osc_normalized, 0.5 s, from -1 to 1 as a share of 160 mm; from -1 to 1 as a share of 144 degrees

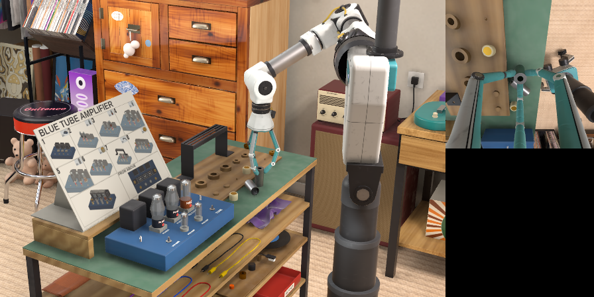R 300 -437 57, 0 0 -100, -60 80 0, 22, tips 0 -16 198, 15 10 199, -16 10 199. Base. Camera 149 1747 992, 12 -92 -37, -99 -13 1

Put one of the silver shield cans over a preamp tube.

[0.070, 0.177, 0.229, 0.002, 0.001, -0.011, 0.91, 0.000, 0.000, 0.000, 0.000, 0.000, 0.000, 0.000, 0.000, 0.000, 0.000, 0.000, 0.000]
